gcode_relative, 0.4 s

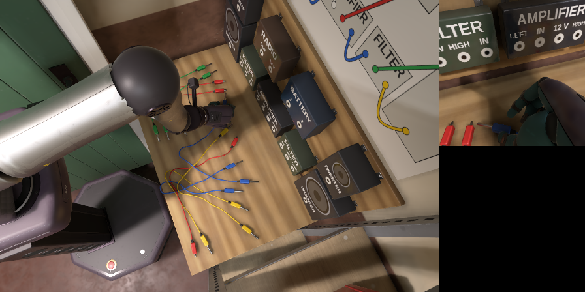R 608 137 41, 34 54 -77, 84 -54 -1, 11, tips 15 28 125, 15 66 126, 6 43 74, -10 41 66, -21 39 59. Base. Camera 404 -233 892, 15 27 -95, 92 -38 4

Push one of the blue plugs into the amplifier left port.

G91 G1 X2.7 Y4.4 Z-18.1 A0.0 B0.0 C0.0 S11.3
